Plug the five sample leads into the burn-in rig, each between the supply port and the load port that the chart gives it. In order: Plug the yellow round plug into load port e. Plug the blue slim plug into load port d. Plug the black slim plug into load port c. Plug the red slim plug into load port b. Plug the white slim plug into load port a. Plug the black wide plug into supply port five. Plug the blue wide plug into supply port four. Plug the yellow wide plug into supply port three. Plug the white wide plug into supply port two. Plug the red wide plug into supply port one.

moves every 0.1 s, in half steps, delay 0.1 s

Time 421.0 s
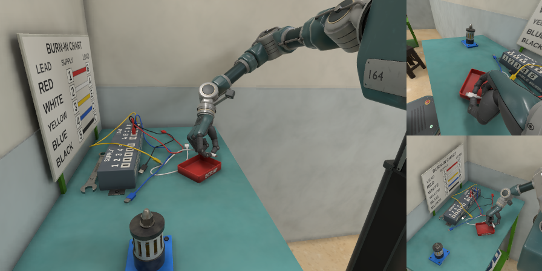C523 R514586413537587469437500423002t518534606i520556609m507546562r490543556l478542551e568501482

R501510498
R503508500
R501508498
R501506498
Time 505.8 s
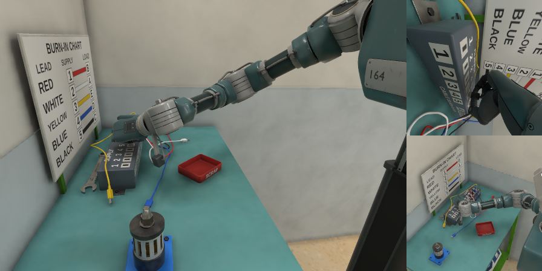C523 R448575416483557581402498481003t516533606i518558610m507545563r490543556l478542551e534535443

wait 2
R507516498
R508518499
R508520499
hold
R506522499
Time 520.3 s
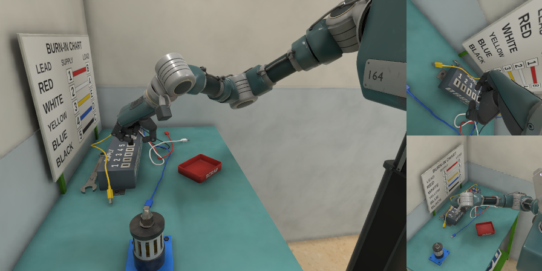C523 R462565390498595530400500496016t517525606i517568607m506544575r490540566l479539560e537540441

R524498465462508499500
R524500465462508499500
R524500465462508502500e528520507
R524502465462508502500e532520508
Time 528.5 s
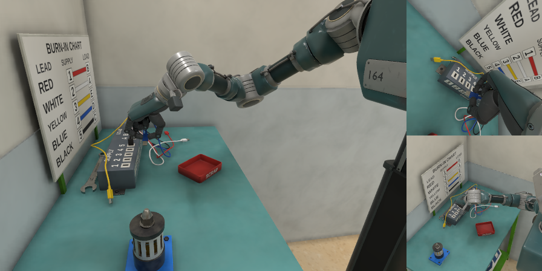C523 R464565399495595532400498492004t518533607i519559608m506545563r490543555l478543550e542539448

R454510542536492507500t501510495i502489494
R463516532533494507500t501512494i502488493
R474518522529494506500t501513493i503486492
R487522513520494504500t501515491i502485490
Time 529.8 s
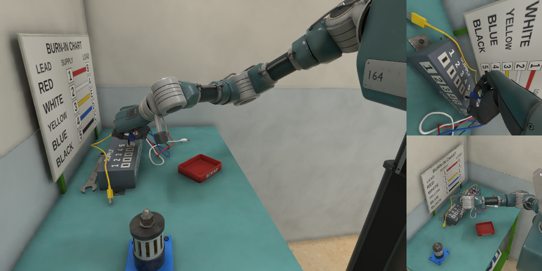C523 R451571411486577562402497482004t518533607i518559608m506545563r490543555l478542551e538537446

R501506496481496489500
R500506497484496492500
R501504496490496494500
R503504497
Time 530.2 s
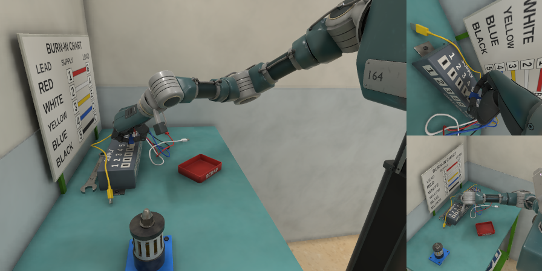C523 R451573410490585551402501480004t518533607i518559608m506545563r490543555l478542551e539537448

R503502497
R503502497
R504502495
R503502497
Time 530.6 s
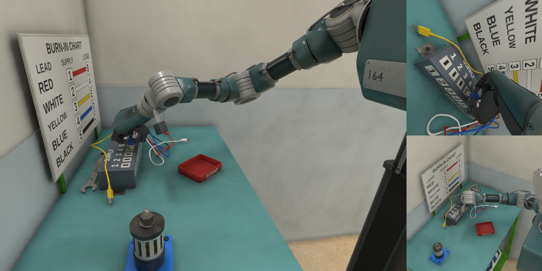C523 R451574410491586551402502479004t518533607i518559608m506545563r490543555l478542551e539537448

R503502497
Ri502492495
Rt501508495i502490494
Rt501510495i502489494
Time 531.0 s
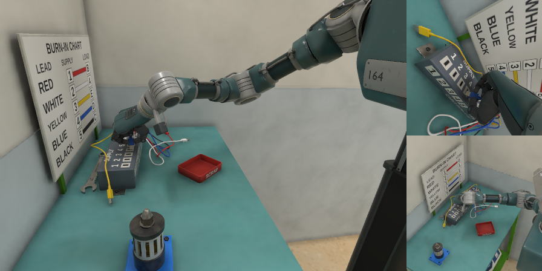C523 R451574410490586551402501479004t518533607i518559608m506545563r490543555l478542551e539537448

Rt502513493i503487492
R503498500t501514493i503485491
R503494500t502515492i502484490
R503490500506500502500
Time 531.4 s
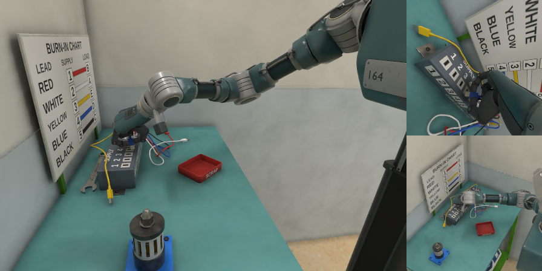C523 R451574410491586551402502479003t517533606i522559608m506545563r490543555l478542551e539537448

R503488497513500503500t502511494i500488492
R501494493522500505500t501507496i502492495
R498498490530502507500
R499502489535502505500
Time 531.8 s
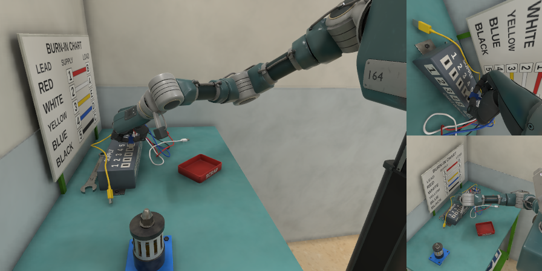C523 R451572410488579560402501479004t518533607i518559608m506545563r490543555l478542551e538537446

R499500489535500505500e479500472
R501500490533500507500
R502500491530500507500
R502502491522500505500
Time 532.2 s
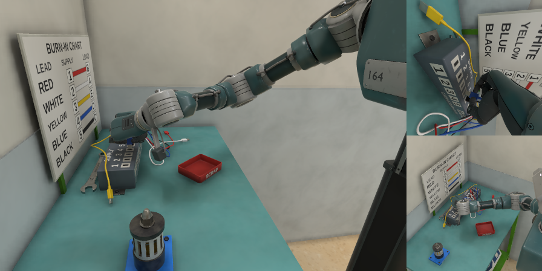C523 R450572408485562577402501480004t518533607i519559608m506545563r490543555l478542551e534538440

R501502496513500503500
R503500497506500502500
hold
hold
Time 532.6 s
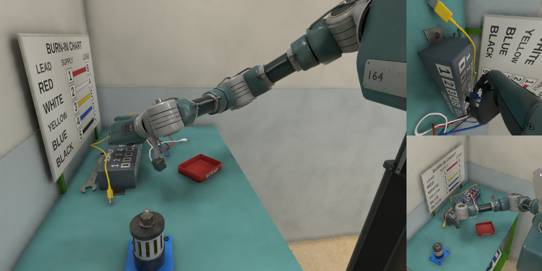C523 R450572408484555582402500481004t518533607i519559608m506545563r490543555l478542551e533538437

hold
R503500500
hold
R503502500
R503502500
R503502500
R501502498
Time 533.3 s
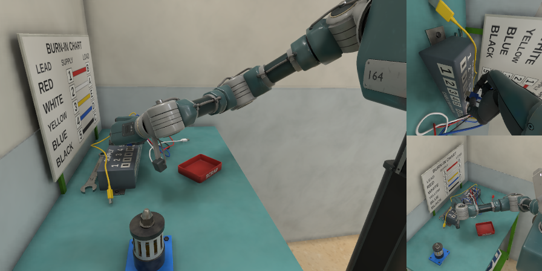C523 R450573408484555582402500481004t518533607i519559608m506545563r490543555l478542551e534539437

R501504498
hold
hold
R503502500
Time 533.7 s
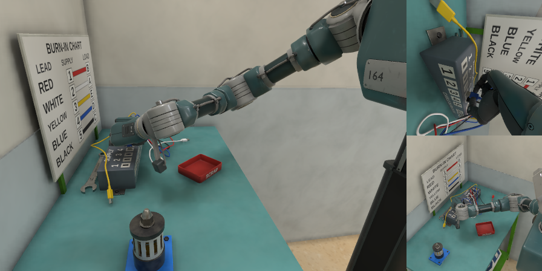C523 R450573408484555582402500481004t518533606i519559608m506545563r490543555l478542551e534539437

Rt500508496i501491495
Rt501510495i502489494
Rt501512494i502488493
Rt501513493i502486492
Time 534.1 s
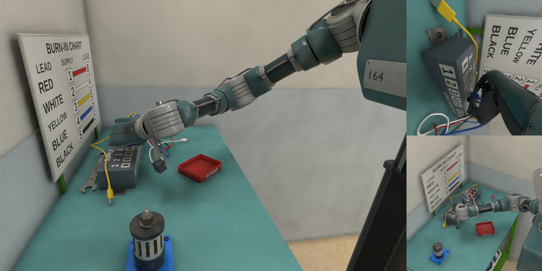C523 R450573408484555582402500480004t518533606i518559608m506545563r490543555l478542551e534539437

Rt502517491i503483489
R504502498t502518489i502481487
R507506498501500498500i497480485
R503504500t504517491i502480487
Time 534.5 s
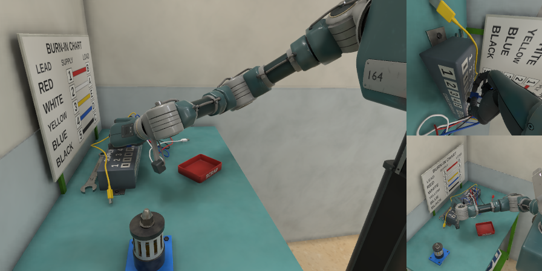C523 R450574408484555582402500481003t516534606i519559609m506545563r490543555l478542551e534539437

R501506498t504515492i503483489
R501508498t503517491i503482488
R501510498t504519489i504480487
Rt504520488i505480486
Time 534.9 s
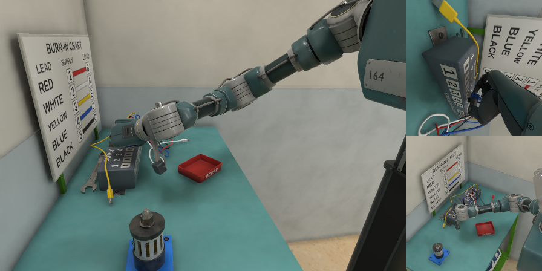C523 R450574408484555582402500481004t517533607i518559609m506545563r490543555l478542551e534539437

R504506498
hold
R504506498
hold
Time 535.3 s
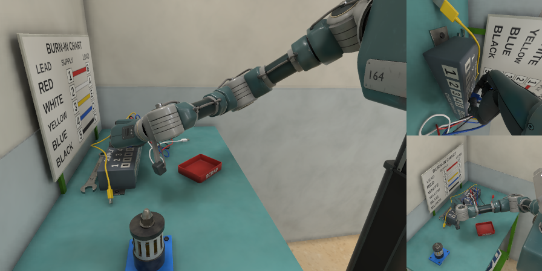C523 R450575408484555582402500481004t517533607i518559609m506545563r490543555l478542551e534539437

hold
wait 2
R503504497t503513493i503487492
R503502497t500502499i500497499
R504502498t500499500i499501500
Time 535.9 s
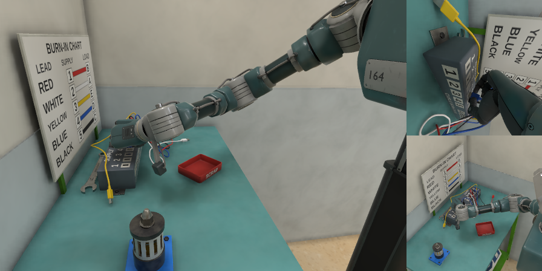C523 R450575408484555582402500481004t517533607i519559609m506545563r490543555l478542551e534539437

R506500499t500498500i498502500
R504492501t500497501i499503500
R505482504t500497501
R505472504t500498500i499502500
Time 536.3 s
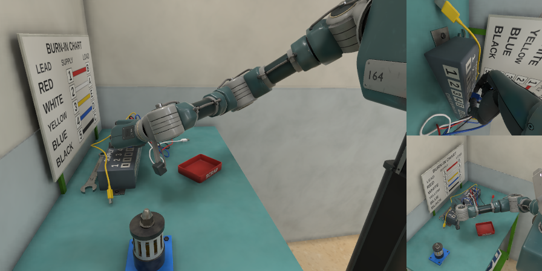C523 R450575408484555582402501481007t517531607i518561609m506545563r490543555l478542551e534539437

R505470504t500500499i500501500
R503478500
Rt500501500i500501500m500500501r500499501l500500501
R501498498i500501499m500499505r500498504l500499504
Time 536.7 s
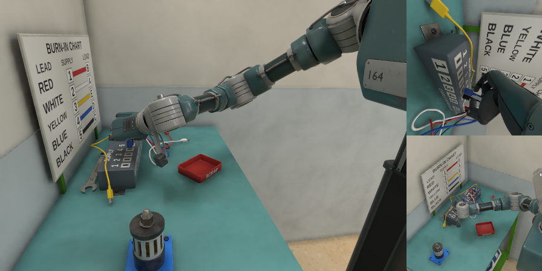C523 R451570409484555582402501481009t517530606i518563609m506545563r490543555l478542551e534538439

Rt501501500i500500499m500499506r500497505l500499503
Rm500500506r500499506l501498505
Rm500500506l500500503
Rt500505500i500495500m500500506r500500505l501499505
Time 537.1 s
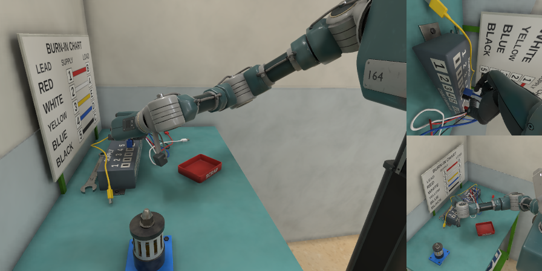C523 R451570409484555582402501481008t517531607i518563608m506544569r490540561l478540555e534538439

Ri501495500
Ri501495500
Ri501495500
Rt500501500i500495500
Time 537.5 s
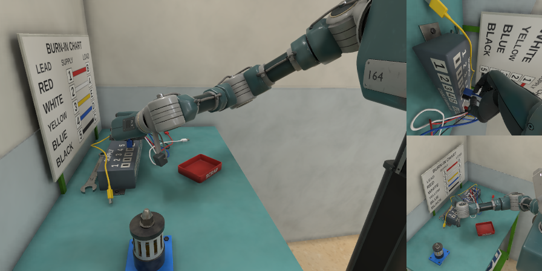C523 R451570409484555582402501481001t517535607i519558608m507544574r490540566l479539560e534538439

Rt500501500i500495500
Rt500502500i500495500
Rt500503500i501495499
Rt500504500i501495499
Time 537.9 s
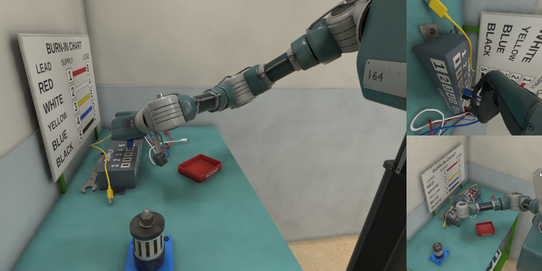C523 R451570409484555582402501481000t517537607i519553609m507544574r490540566l479539560e534538439

Rt500505500i501494498
Rt500505499i501495498
Rt501502498i501497498
Rt501507495i501492494m500500498r500500498l500500498
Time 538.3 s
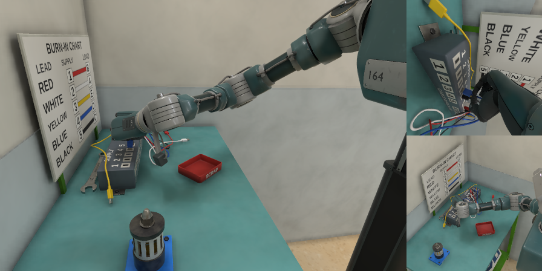C523 R451569409484555582402501481000t517539608i519552609m507544574r490540566l479539560e534538439

Rt502512492i502488491m500500497r500500497
Rt502513492i503487491m500500497l501500497
R503500497t501508496i502492495m500500497r500500497
R503502497t501505498i501495498m500500497r500500497l501501497
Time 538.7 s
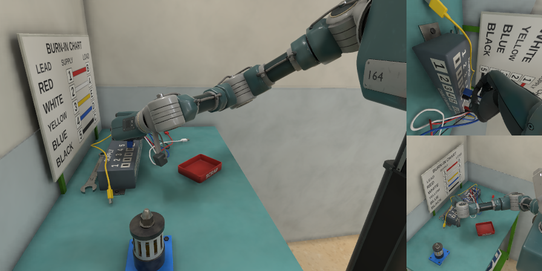C523 R451570409484555582402501481000t517541606i520549607m507544571r490540562l479539557e534538439

R504504498m500500497
R504506498t501507497i501494497m500500497r500500497l500500498
R504510498t501508495i501493495m500500497l500500498
R504512498t501510494i501491494m500500497r500501497l500500498
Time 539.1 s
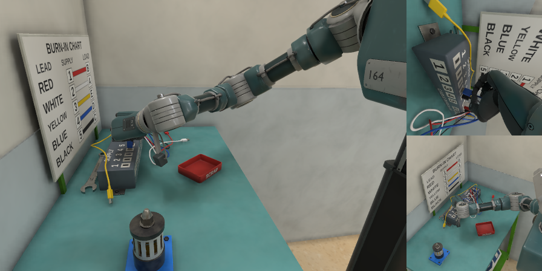C523 R451570409484555582402500481000t518540606i520550607m507544567r490540559l479540554e534538438

R506514499t501511494i501490494m500500497l500501498
R506514499t502512493i502489493m500500497
R506516499m500501498r500501499l500501499
R506518499l500501499
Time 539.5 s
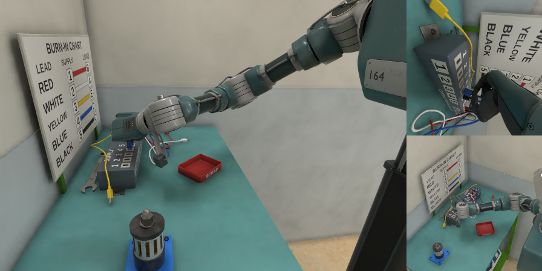C523 R451570409484555582402500481000t517541606i520550607m507544563r490541557l478541552e534538438

R506518499m500501499
R506518499r499501499
R507516498
R508516499
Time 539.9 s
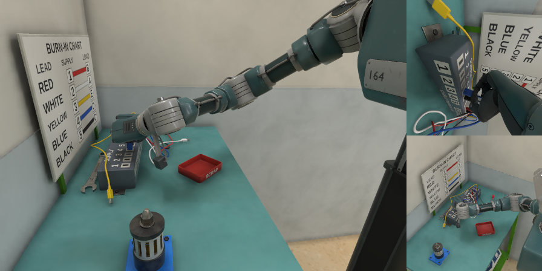C523 R451571409484555582402500481000t517541606i520550607m507545563r490542556l478542551e534539438

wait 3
R506512499t502510494i502491494m500499501
R506508499t501501498i500502498m500498504r500499502l501499503
R506504499t500490501i498513500m500500506r500498507l501498507
R506498499t500486501i498517501m500499507r500498509l500498505
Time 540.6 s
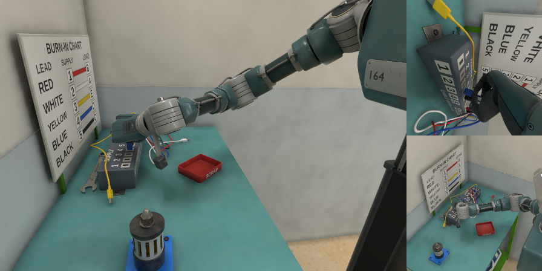C523 R451572409484555582402500481000t517540605i519554605m507544566r490541559l479540554e534539438

Rt500485502i498517502
R504494498i498512502m499500505r500499503l500500502
R504492495t500497500i499503501m499500504r500500502
R503488487i500498500
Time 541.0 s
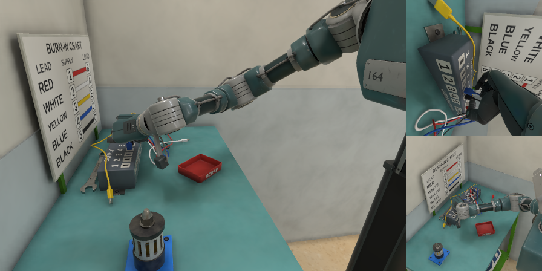C523 R451571409484555582402501481017t517525606i517571608m506544572r490540565l478539558e534539438

R505486475t500501500l501500501e489494488
R508482465
R514476455
R518470444498500499500
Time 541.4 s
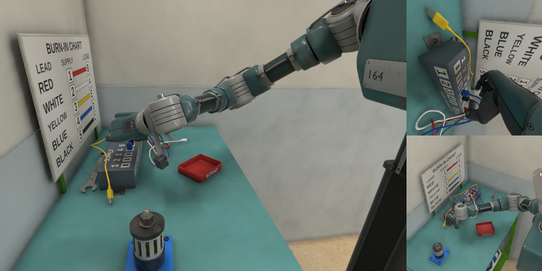C523 R452568404484555582402501481015t517526606i517568608m506543574r490540567l479539559e532538436

R518466444491502498500
R515466450484502494500
R510476469
hold
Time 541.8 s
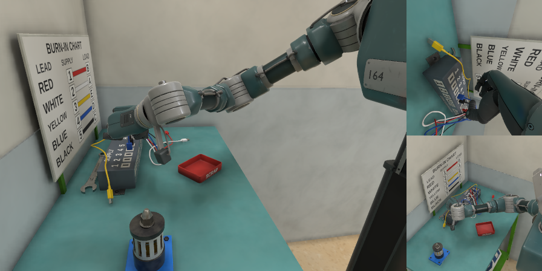C523 R456562393486561578402502481014t517526606i517568608m506543574r490540567l479539559e530538430

R503498500498500499500
R503500500
hold
hold
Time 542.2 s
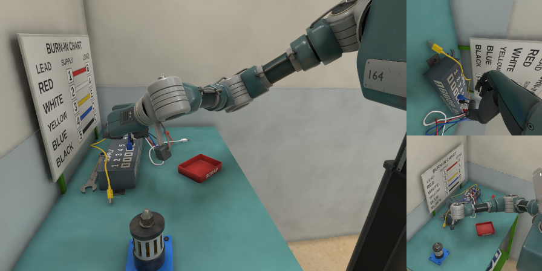C523 R456562393487562577402502481014t517526606i517568608m506543574r490540567l479539559e529538429

hold
Rt500499501i500501502
Rt500494509i498508511
Rt500481517i497522517
Rt500470515i498530513
Rt498470507i500524505
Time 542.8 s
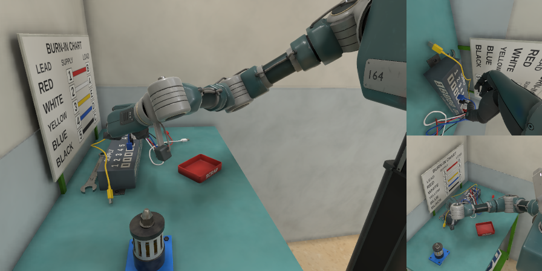C523 R456562392487562577402502481027t518519616i515579620m506543574r490540567l479539559e529538429

Rt498480500i501514499
Ri501506499
hold
hold
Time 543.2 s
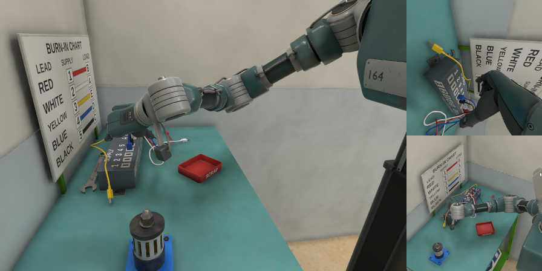C523 R456562392487562577402502481070t516489623i515604624m506543574r490540567l479539559e529538429

hold
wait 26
R501498496500502500500t500502501i500497501
R495498475495504493500t500511502i500489502
R489496451489506488500t500516501i500484501
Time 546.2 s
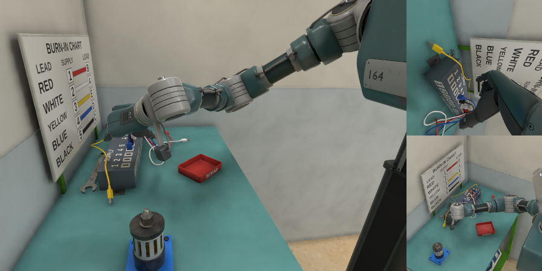C523 R456562392488562577402503482069t515489623i515604624m506543574r490540567l479539559e528538427

R483494433482508485500i500486500
R481494432477508484500t500509500i500489500
R483494436472508484500t500510500i500489500
R485496443467508486500t500514500i500487500
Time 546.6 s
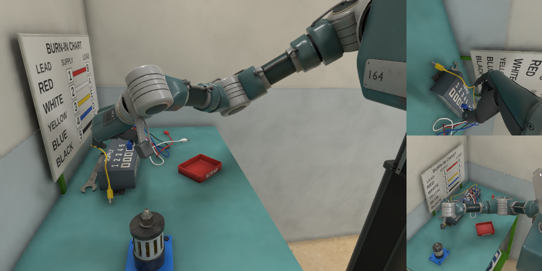C523 R452561380498571570402511486046t516504624i515587625m506543574r490540567l479539559e524537416

R489498451465508489500i500488500
R489504457465508489500t500510500i500488500
R490520465465510489500t500509500i500495500e497500479
R492536472466510490500t500509500i500495500e502506488
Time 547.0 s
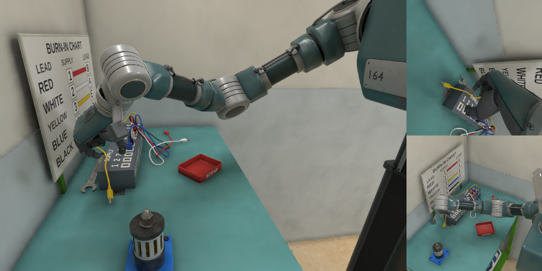C523 R450562369510586551402518489024t515518625i515572626m506543574r490540567l479539559e522536407

R496552483472508493500t500501499i500495499r500500499
R499558492478506495500t500507498i501487497m500500498r500500497l500500499
R501552496487504497500t499500500i499500500m500500501r500500499l500500501
R503540497t500508499i500495499m500500499r500500499l500500499
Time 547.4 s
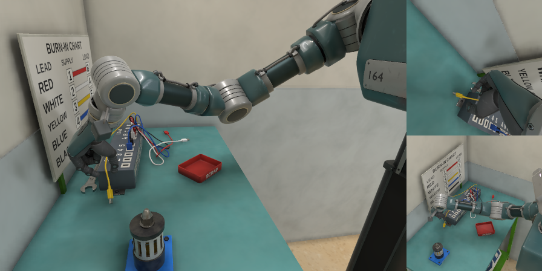C523 R448572365518593531403522491013t515525624i516564624m506543574r490540566l479539559e524539406

R501520498499500502500t500498501i499505502m500500501r500500501l500500501
Rt500502500i500498500
R503498500t500498501i500504501
Ri500502500
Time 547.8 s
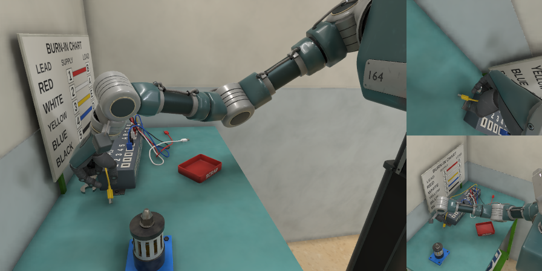C523 R448578364519594529403522491010t515528624i515564625m506543574r490540566l478539559e525541406

R503502500
R503510500
R503520503502498501500
R503522503
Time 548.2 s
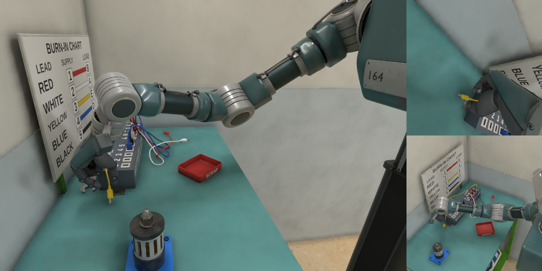C523 R448579365519594529403522490012t515527625i516566625m506543574r490540566l478539560e526541406

R503520503499498502500
R504516501
R506514502
R506510502
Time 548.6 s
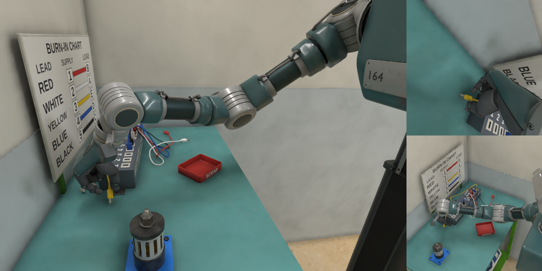C523 R448584365517594529403521489012t515527625i516566625m506543574r490540566l478539560e527543407

R503510503
hold
R503502500
hold
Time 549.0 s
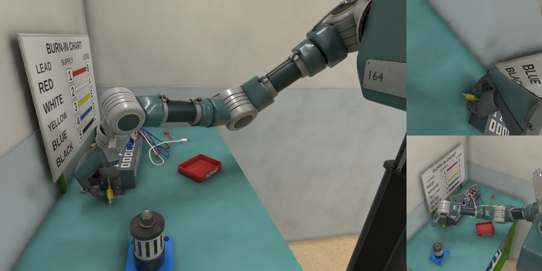C523 R449585366517594529403521489012t515527625i516566625m506543574r490540566l478539560e528544407

hold
Rt500504500i500498500
Rt500506500i500496500
Ri500496500
Rt500505500i500496500
